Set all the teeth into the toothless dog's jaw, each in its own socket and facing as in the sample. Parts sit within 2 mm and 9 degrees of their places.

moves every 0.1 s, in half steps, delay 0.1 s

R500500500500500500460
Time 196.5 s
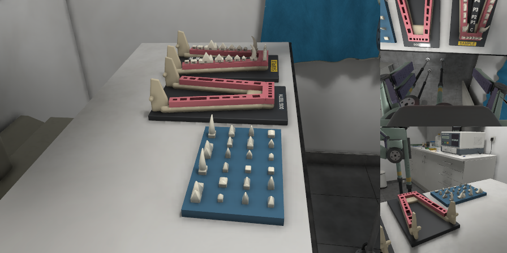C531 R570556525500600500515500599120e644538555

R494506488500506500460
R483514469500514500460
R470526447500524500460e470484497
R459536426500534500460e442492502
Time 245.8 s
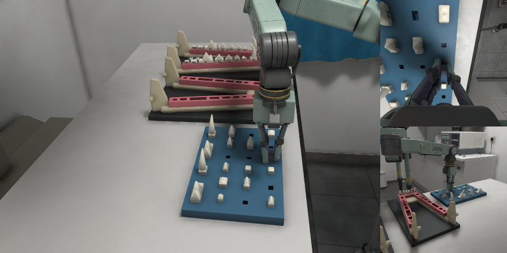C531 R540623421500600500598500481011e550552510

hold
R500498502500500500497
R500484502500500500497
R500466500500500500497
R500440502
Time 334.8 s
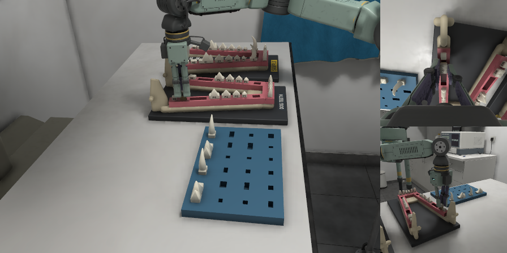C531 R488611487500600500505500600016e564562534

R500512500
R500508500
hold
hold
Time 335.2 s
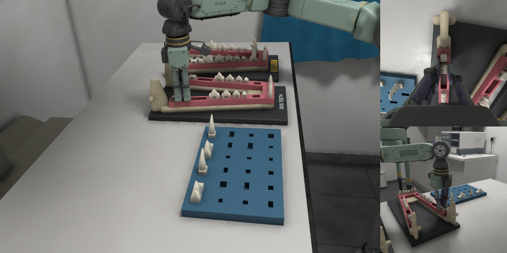C531 R488614487500600500505500600016e564564535

R500500500500500500510
hold
hold
R500500500
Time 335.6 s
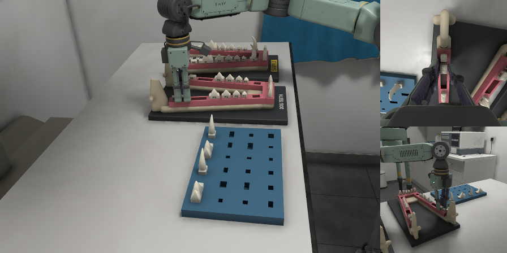C531 R489614487500600500505500600027e564564535

R500488500
R500464500
R505450482500516500500
R514452453500542500500
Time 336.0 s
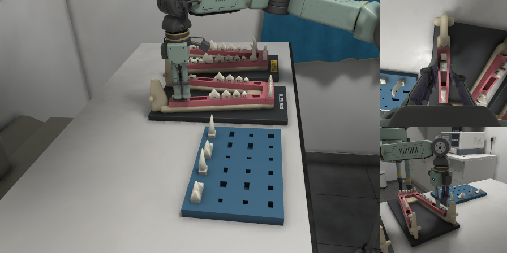C531 R489608486500600500510500600027e564560534

R519470427500562500503
R524482415500574500500
R526490407500582500500
R526496405500584500500
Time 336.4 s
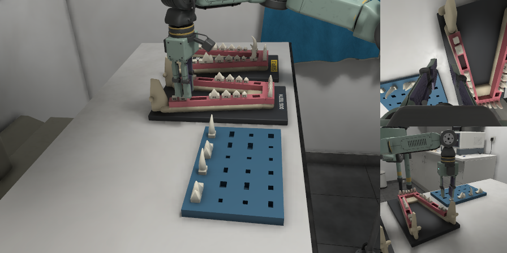C531 R493603469500600501556500583030e561556528

R526502405498584500500
R526506407498582500500
R526510407498584500500
R526514407500584500500
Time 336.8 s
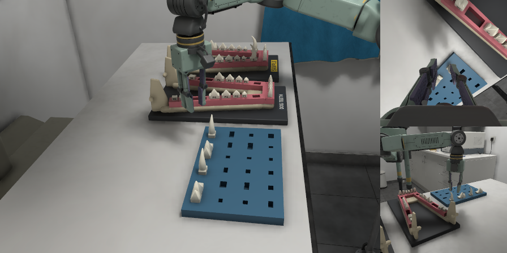C531 R499604449500600500593500537030e555552519

R524520415500576500500
R521524425500568500500
R516528441498554500500
R510532462498534500500
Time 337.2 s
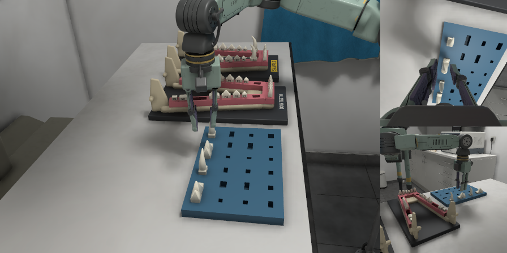C531 R503609433500600501599500489030e551551510

R505526482498518500500
R502514494
R500502498
R500500500500500500500
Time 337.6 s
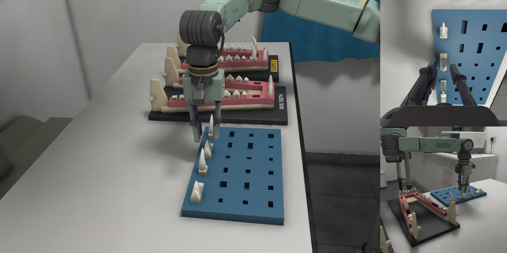C531 R504613431500600500598500481030e550552509

hold
R500512500
R498534500
R498548500
R498544502
